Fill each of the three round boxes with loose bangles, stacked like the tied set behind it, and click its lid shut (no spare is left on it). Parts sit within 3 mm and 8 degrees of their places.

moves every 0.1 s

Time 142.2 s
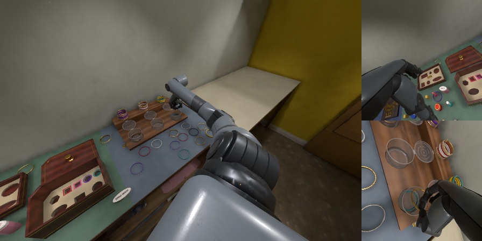C543 R494638429543590508413539531000t517537607i524551608m506545564r486542556e540590345 L362564247500600500581500442096t517513622i529394623m506393625r482393621e411526149 E446543

R500515500500499497500
R500518500500500498500
R500518500
R500515500500500499500
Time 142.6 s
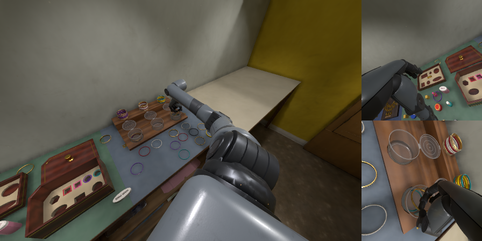C543 R494645429545589507414541530000t517537607i524551608m506545564r486542556e538592344 L362564247500600500581500442096t517513622i529394623m506393625r482393621e411526148 E446543

R500512500
R500509500
R500508500
R500504500
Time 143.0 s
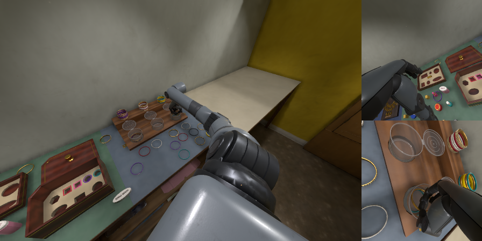C543 R494649429546588508414542530000t517537607i524551608m506545564r486542556e537593344 L362564247500600500581500442096t517513622i529394623m506393625r482393621e411526149 E446543

Rt501503499i500496498
Rt500501500i500499500
Rt500499500i500501500
R500499500t500498500i500502500
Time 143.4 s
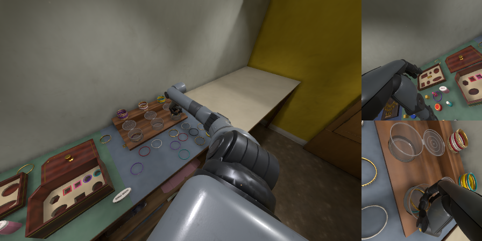C543 R494649429546588508414542530000t517537607i524552609m506545564r486542556e537593344 L362564247500600500581500442096t517513622i529394623m506393625r482393621e411526149 E446543

Rt500498500i500502500
Rt500494500i501508500m500499504r500499504
Rt500496500i501508500m500499507r500498506
Rm500499507r500498508
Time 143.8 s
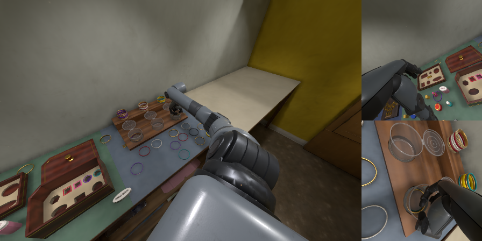C543 R494649429546588508414542530003t517532607i525560609m506543569r487541561e537593344 L362564247500600500581500442096t517513622i529394623m506393625r482393621e411526149 E446543

Rm500500506
Rm500500504r500500504
Rm500501503
R500498500
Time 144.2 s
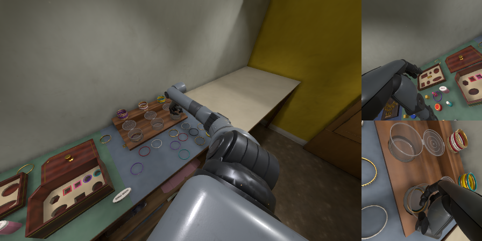C543 R494649429546588508414542530004t517531607i525561609m506544574r487540566e537593344 L362564247500600500581500442096t517513622i529394623m506393625r482393621e411526149 E446543

R500496500m500500501r500500501
R500495500
R500496499
hold
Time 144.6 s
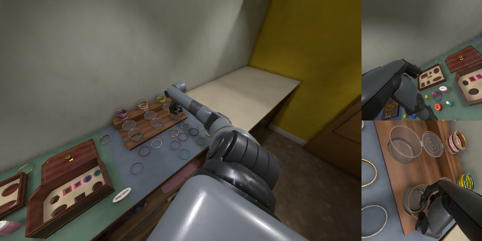C543 R494647429546589508414542530004t517531607i525561609m506544575r487540567e538593344 L362564247500600500581500442096t517513622i529394623m506393625r482393621e411526149 E446543

R501499500
hold
hold
R500496500
